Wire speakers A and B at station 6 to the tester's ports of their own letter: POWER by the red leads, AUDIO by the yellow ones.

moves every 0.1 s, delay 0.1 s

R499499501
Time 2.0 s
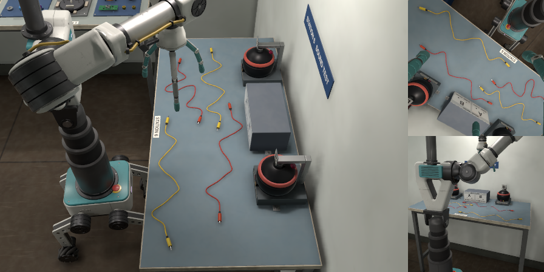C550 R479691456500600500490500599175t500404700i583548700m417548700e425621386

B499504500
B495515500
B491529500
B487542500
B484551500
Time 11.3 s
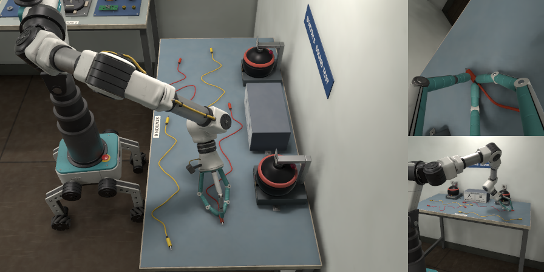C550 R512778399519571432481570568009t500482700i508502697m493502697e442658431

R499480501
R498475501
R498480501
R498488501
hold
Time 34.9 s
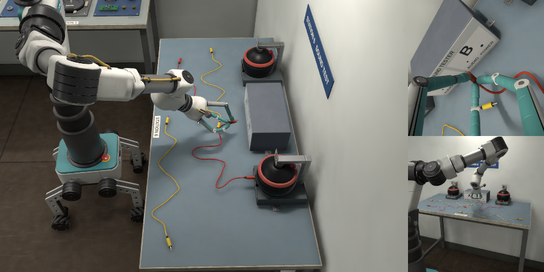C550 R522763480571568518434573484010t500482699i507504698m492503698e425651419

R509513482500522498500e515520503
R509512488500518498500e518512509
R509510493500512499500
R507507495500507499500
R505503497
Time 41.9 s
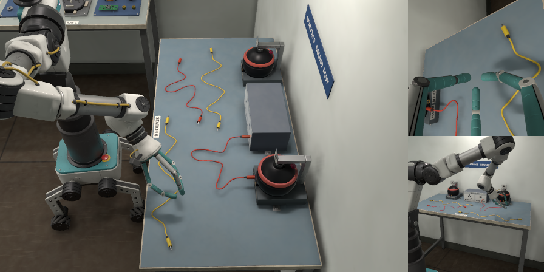C550 R478759405554570452448572546021t500483699i515508699m485508700e386645405

R472518465500515501500
R479515475500512501500
R486510484500509501500
R492506492
R496502497500503500500
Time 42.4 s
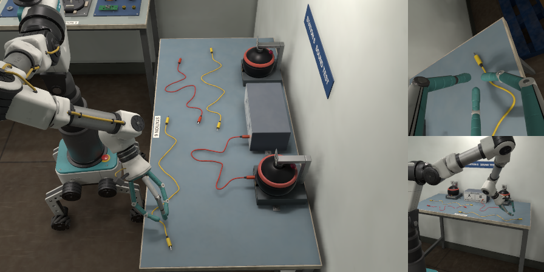C550 R467767391543571444457571556021t500483699i515508699m485508700e384646405

hold
hold
hold
R502500495
R506503488
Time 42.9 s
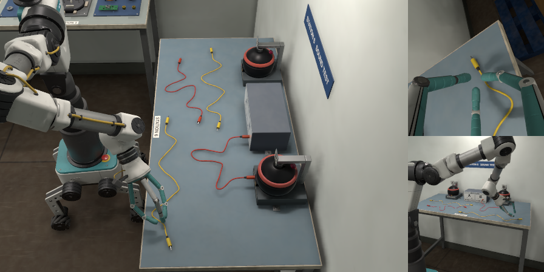C550 R466768390542571443458571557021t500483699i515508699m485508700e384647404

R510510480500499500500
R512516476
R510520478
R507521483500499500500e507519494
R503517490
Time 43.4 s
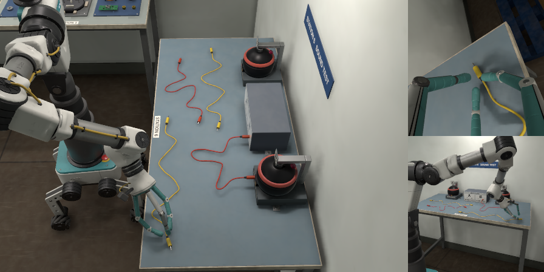C550 R470774381542571443458571557021t500483699i515508699m485508700e386652403

R501512496
R500506499
hold
R500502500500499500500i500502501
Ri500503501m500504501
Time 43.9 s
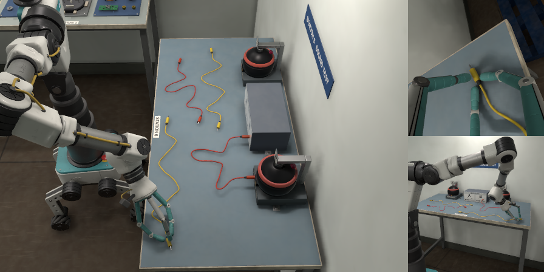C550 R471777380542571443457571556019t500483699i515506699m486506699e387656402

Ri500504501
Rm499505501
Rt500499500i482493494m518492494
R499502500
Ri484493495m516492494
Ri489498497m511499496
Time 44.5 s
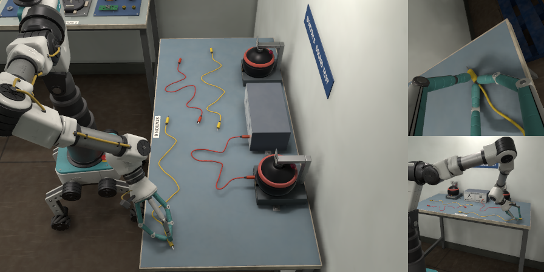C550 R471778379543571444457571556009t500482699i508502697m493502697e387656401

Ri490500497m511501497
Ri490500497
hold
hold
hold
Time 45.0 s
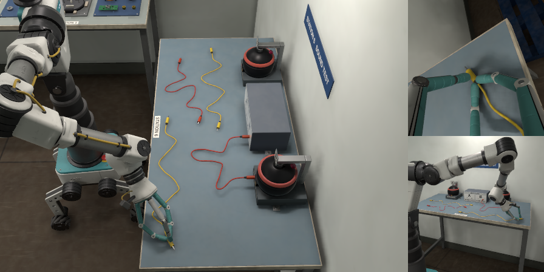C550 R471778379543571444457571556009t500482699i507502697m493502697e387656401

hold
R499494501
R499488501
R499480501
R499476501
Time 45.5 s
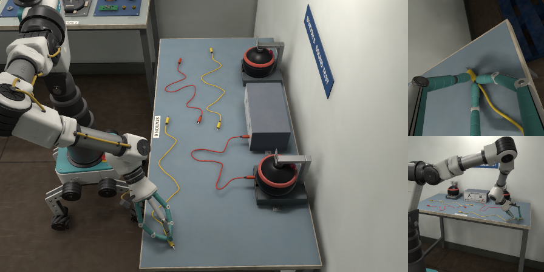C550 R471777379543571444457571556009t500482699i507502697m493502697e387655402

R499480500
R499488501
hold
hold
hold
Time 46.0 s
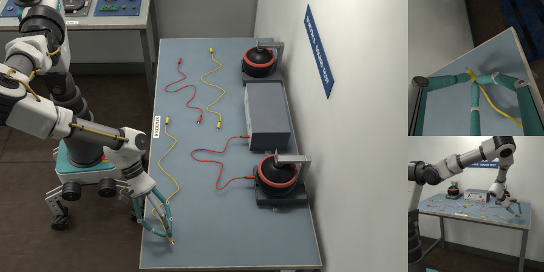C550 R471771379543571444457571556009t500482699i507502697m493502697e385649404

R501492503501497498500
R504485505502493496500
R511475512504487494500e490476510
R518469519505482493500e488472512
R526469526506480492500e489477510
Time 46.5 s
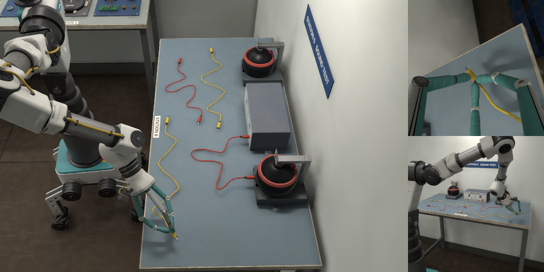C550 R474766382551570450455571554009t500482699i507502697m493502697e383645405

R532473531507479492500
R537479535508478492500
R540485536509478493500e498508496
R542492537509478493500e506515493
R543497536510478493500e514520491
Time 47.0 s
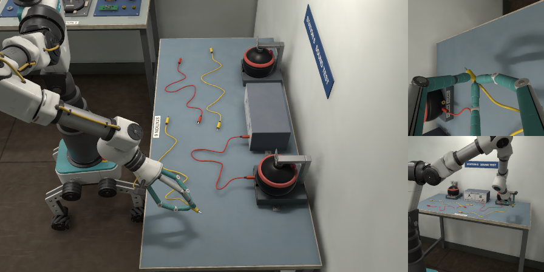C550 R490757396570568476447571546009t500482699i507502697m493502697e380639408

R544502534510478494500
R545506533510479495500
R546511530510479495500
R547515528510479496500
R543517522510479496500
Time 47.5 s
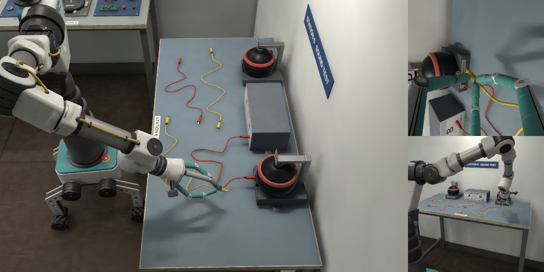C550 R510759412577563508439569539009t500482699i507502697m493502697e391645407

R538517517510480497500e555528508
R530516513509484498500e548527509
R524513510506489499500e542523510
R517509508
R511505505
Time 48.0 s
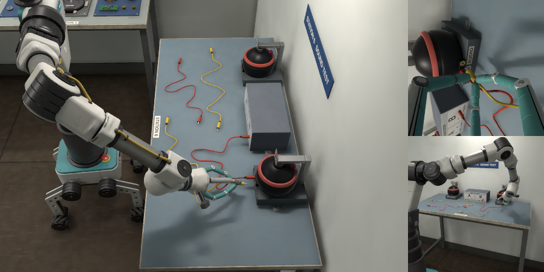C550 R525766419573559534432566532009t500482699i507502697m493503697e412653410

R505502503501499499500
hold
hold
hold
hold
R502499501
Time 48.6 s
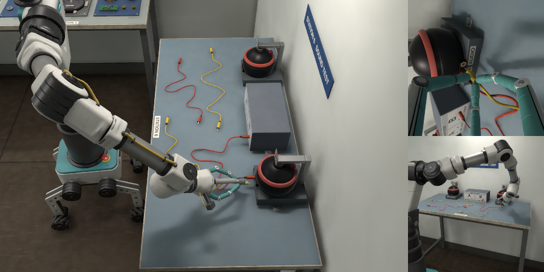C550 R527768420573558535432567531009t500482699i507502697m493503697e416656411

R506500501
R507500501
R506500501
R505498501
R504498501
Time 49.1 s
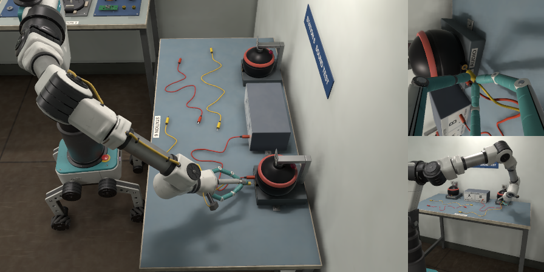C550 R530768420573558535432567531009t500482699i507502697m493503697e418657412

R504498501
R503497501
R502497501
hold
hold
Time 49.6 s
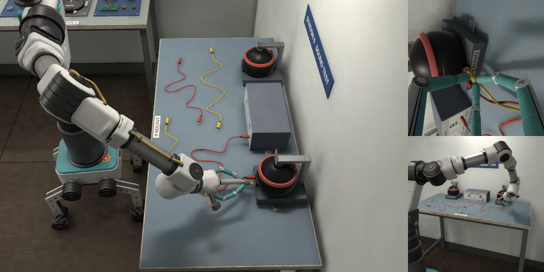C550 R531768420573558535432567531009t500482699i507503697m494504697e420657413

R503497501
R506496501
R508496501
R509496501
R510495501
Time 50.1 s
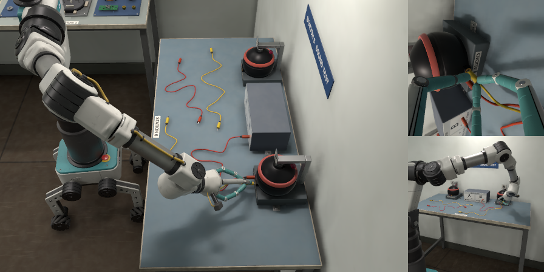C550 R533768420573558535432566531011t500482699i507505697m494506698e421658413

R511495501
R513494501
R513494501i490492496m511493496
R512494502i491490496m511491495
Ri490491496m511492496
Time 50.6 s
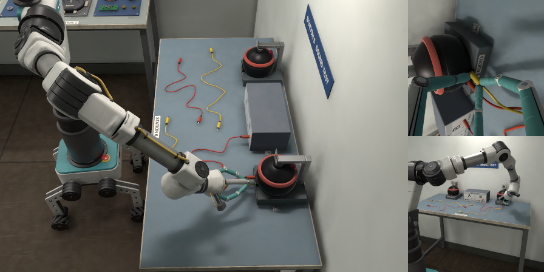C550 R535767419573559535432566531014t500482699i507509697m493509698e424657415

Ri490492497
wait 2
R503498503
R499500504
R495501504
R492502504
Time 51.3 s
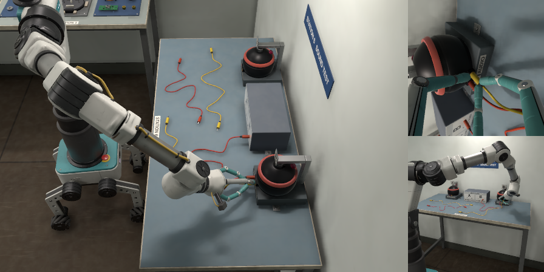C550 R535767420573559535432566531013t500482699i508508697m494508697e424657415

R493501503
Ri489498497m510498497
Ri489500497m509500497
R497499502
hold
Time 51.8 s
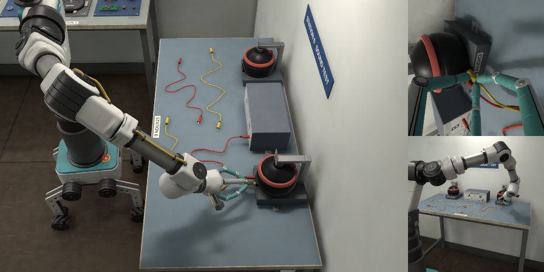C550 R534768420573558535432567531009t500482699i508503698m494503697e422658414

hold
Rt500501500i507506502m490506503
R497498501i508508502m488507503
R495496500i509508502m487507503
R494492498499500500500i504503501m496502501
R490486498498497500500i499499500m502499500
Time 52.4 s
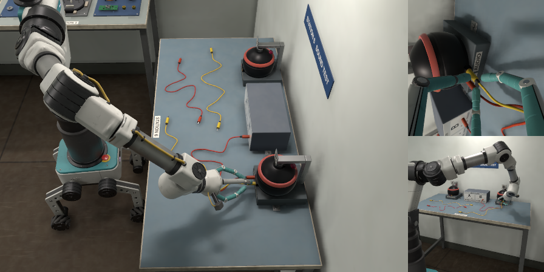C550 R533768420573558535432567531023t500483699i515510699m484510700e422657414

R486481499497493500500i498498500
R478477504495489500500
R471475511494485500500i499499500e496475509
R463476520493483500500e491471509
R458477528492482499500
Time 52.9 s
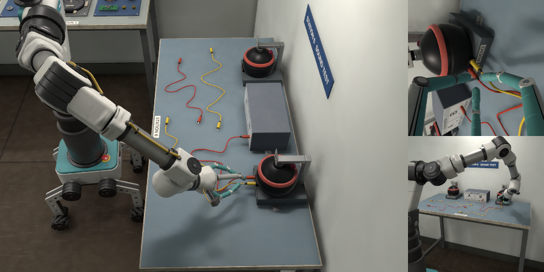C550 R526761421569560540430568521021t500483699i515509700m485509700e418650415

R455482535492482499500
R453485539492482499500
R453490542493481498500
R454492543493481498500
R454495544493481497500
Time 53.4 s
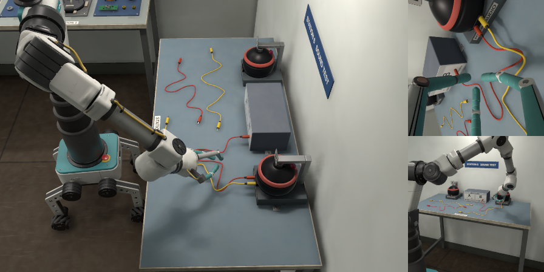C550 R508755435559564549429570494021t500483699i514508700m485509700e411637418

R454498545493482497500e485487502
R454501546493482497500e486490501
R455503545493482497500e492490504
R456505545494481496500e498491506
R456507545494481496500e499495504
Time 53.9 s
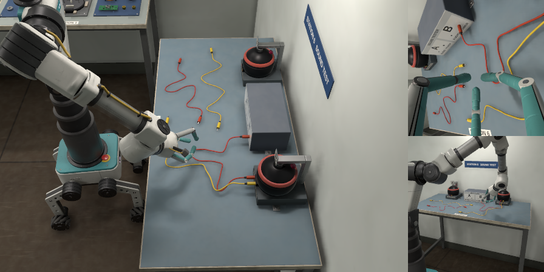C550 R488755454548567556437571469021t500483699i514508700m485509700e404629420

R456510545494482495500
R456513544494482495500
R456516543495482495500e505506497
R459518540495482495500e510509497
R464519534495482495500e515510498
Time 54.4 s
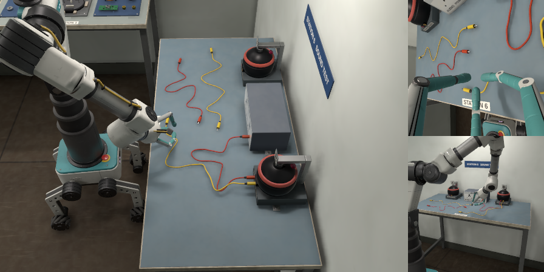C550 R470760473538569561453571448021t500483699i514508700m485509700e403628421

R470518528496483495500e515512497
R478513520497487495500e513510499
R485509513498491496500
R491504507499495498500
hold
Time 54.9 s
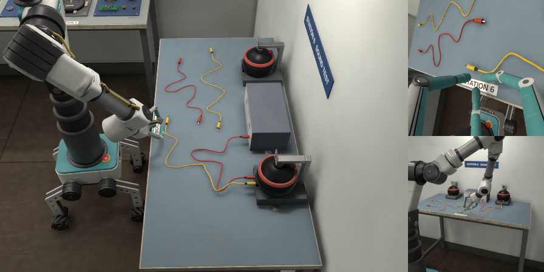C550 R458767484529571564470571436021t500483699i514508700m485509700e408632420

hold
hold
R504501507500499500500
R509504513
R515511521500499500500
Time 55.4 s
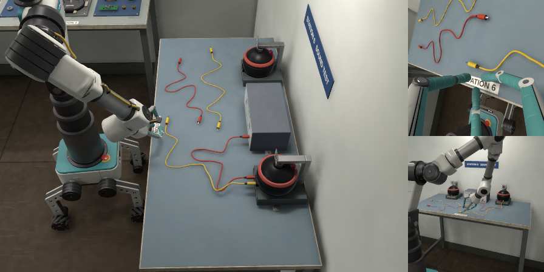C550 R457768485528571565472571435021t500483699i514508700m485509700e409632420

R518516526500499500500
R516520523500498500500
R512521518
R506518511e520521499
R503513506500499499500
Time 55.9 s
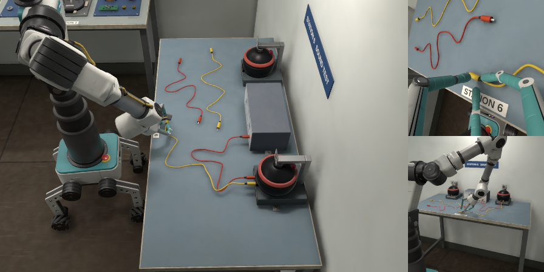C550 R464775494526571566473571434021t500483699i514508700m485509700e419641420

R500507503
Rm500501500
hold
Ri501504501m499504501
R500501502m499505501
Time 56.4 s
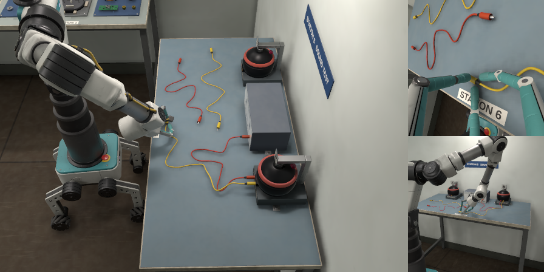C550 R465778495526571566474571434018t500483699i514505698m486505698e422644420

Ri501506502
Rt500499500i482494495m518494495
hold
Ri486494495m514494495
Ri488498496m512498496
Ri488500496
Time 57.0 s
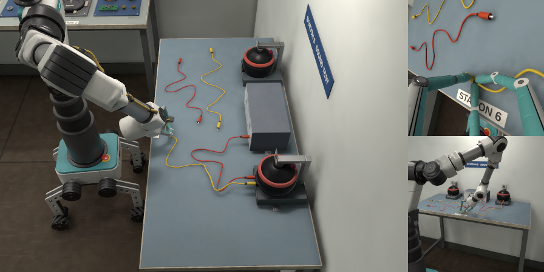C550 R465778495526571566474571434009t500482699i507501697m493501697e422644420

Rm511500497
hold
Rm511499496
Rm512498496
R499499501
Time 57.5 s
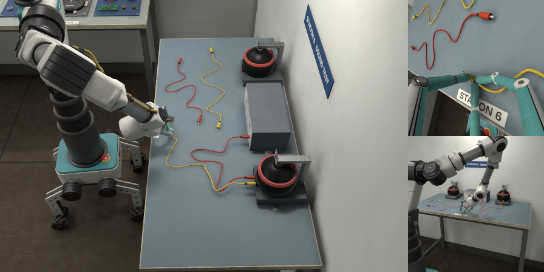C550 R465778495526571566474571434009t500482699i507502697m493502697e422644420

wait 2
R499494501
R499488501
R499480501
R499476501
R499481501
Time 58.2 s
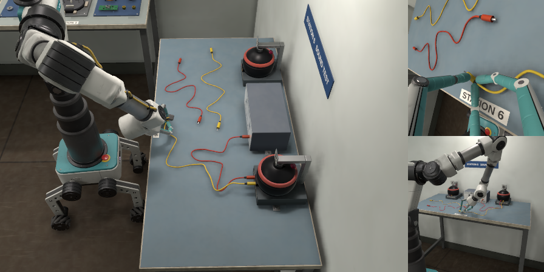C550 R465775495526571566474571434009t500482699i507502697m493502697e421641421

hold
hold
hold
hold
R501493501500504500500
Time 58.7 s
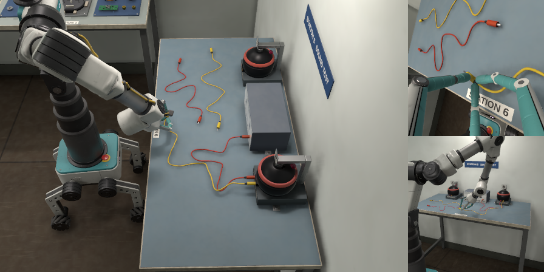C550 R465771495526571566474571434009t500482699i507502697m493502697e420636424

R504488500500509500500
R510479499500515500500
R517473498501520499500
R526471497501523499500
R533473496501524499500
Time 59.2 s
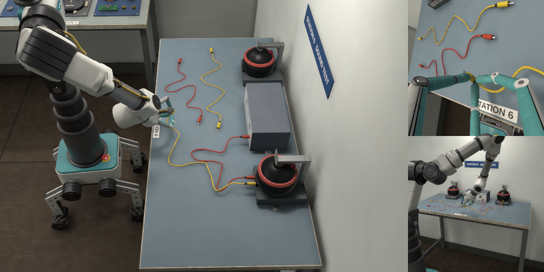C550 R470764494537570561463571440009t500482699i507502697m493502697e414634422

R539479495501524499500
R542485495501525499500
R543492495501525499500e484553464
R543497496501524499500e488571461
R543502496500524499500e498576468
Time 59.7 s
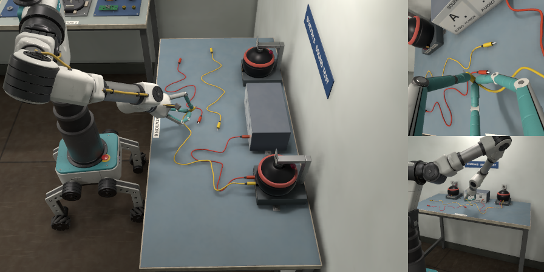C550 R488758491557569545446572457009t500482699i507502697m493502697e405642412

R544504494500525499500e513562483
R544507493500526498500e530538501
R545509494500526498500e544517516
R545512498500525497500e553506526
R543513500500525498500
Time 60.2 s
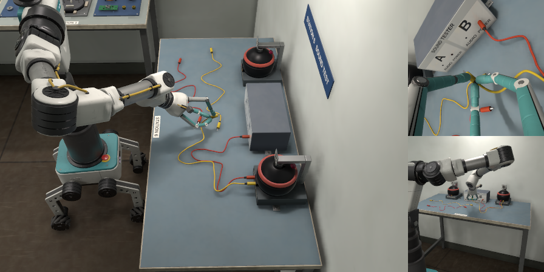C550 R508761486569569522435573479009t500482699i507502697m493502697e412663407

R538514502500524498500
R532514503501523498500e551504537
R526513503501518498500e543499536
R521511503500513498500e534494532
R514508501e524491527
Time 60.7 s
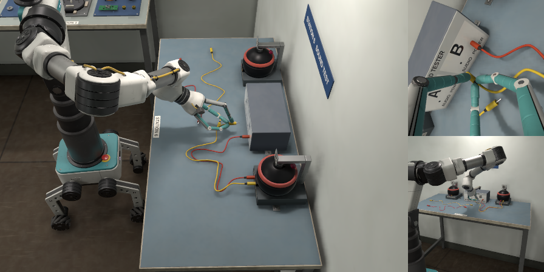C550 R523767484574567500433574500009t500482699i507502697m493502697e435663421

R508505500e514491518
R504502500
hold
hold
R499498501
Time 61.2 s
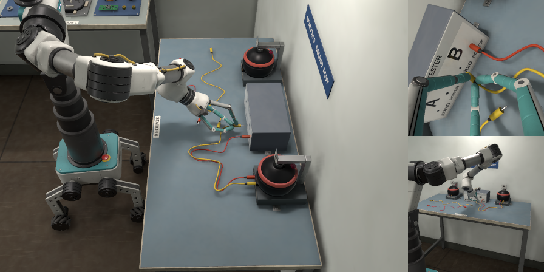C550 R526769484575566497434575503009t500482699i507502697m493502697e441660429

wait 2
R504498501500500503500
R509498502500500505500
R511497502
R508498501
R505498501
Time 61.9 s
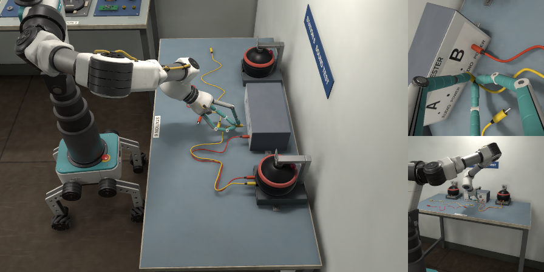C550 R529769485572569497431572503009t500482699i507502697m493502697e442657431

R504498501
R504498501
R504499501
hold
hold
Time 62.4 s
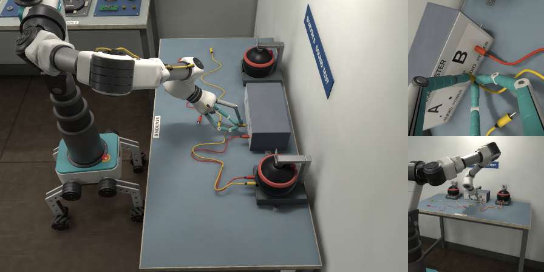C550 R531769484572570497430572503009t500482699i507503697m493502697e443657432

hold
hold
R503498502
R506497503
R508496502
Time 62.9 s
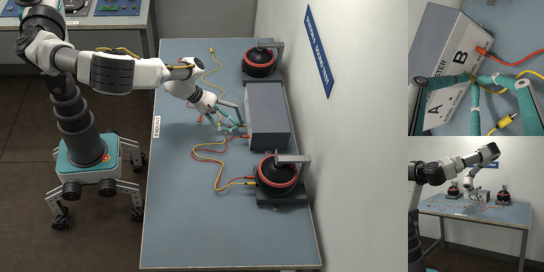C550 R531769485572570497430572503009t500482699i507504697m493503697e443657432

R509496502
R510496501
R511495501
R512495500
R513495500
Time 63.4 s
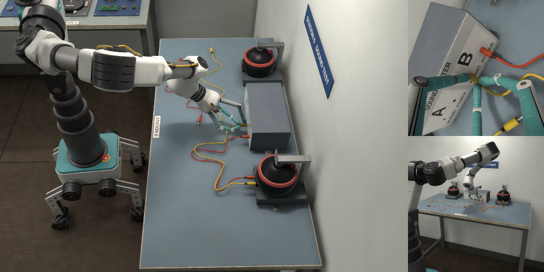C550 R534768485571570497430571503012t500482699i507508698m493507698e444657434

R511496500i488493495m511492495
Ri488492495
Rm511489495
R507497500i488490495
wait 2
R503499500
R499500500
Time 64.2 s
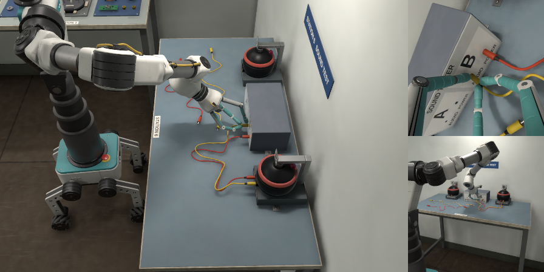C550 R535768485571571497429571503014t500482699i507509698m493509697e444656434

R495502501
R493502501
R494501501
Ri489496496m511496496
Ri489498496m511498496
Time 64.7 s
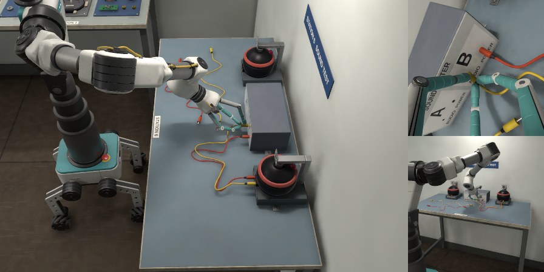C550 R533769485571570497430572503008t500482699i507503697m493501697e444658433

hold
hold
hold
Rm510499497
R497499501
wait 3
Rt500503500i507506503m493508503
R497498501i509507503m491509503
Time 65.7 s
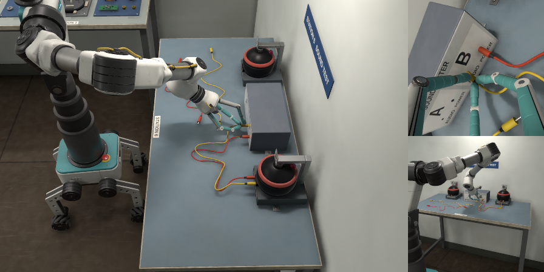C550 R533769485572570497430572503008t500482699i507502697m493501697e444658433

R497497501i509508503m491510503
R497494501i503503501m497502501
R495490501i499499500m501499500
R491484501m503497499
R486478500500500501500e487486492
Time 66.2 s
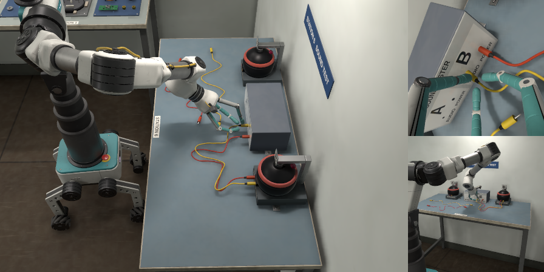C550 R532768485572570497430572503020t500485699i515509700m485509700e443657432

R481472500e483483490
R473468501i499499500e478481487
R467464501
R461463501i499500500
R459464501
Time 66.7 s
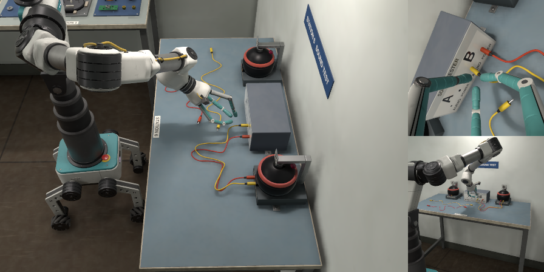C550 R524757485571570497430571503017t500485699i513507700m487508699e436650428

R462470501500500501500
R470478501
R480486501
hold
hold
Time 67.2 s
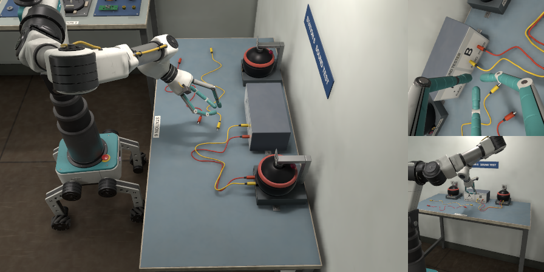C550 R510746485571571497429571503017t500485699i513508700m487508699e425645421

hold
hold
hold
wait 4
B500501503
B499503513
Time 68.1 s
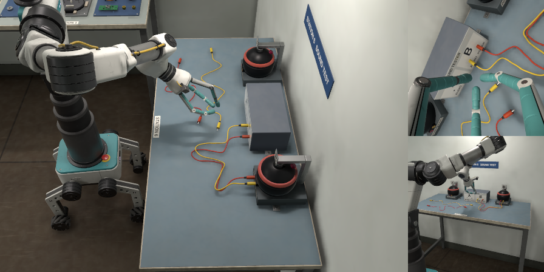C550 R509745485571571497429571503017t500485699i513508700m487508699e424645421

B498505526
R500498503 B497507539
B496510551
B495512561
B495513568
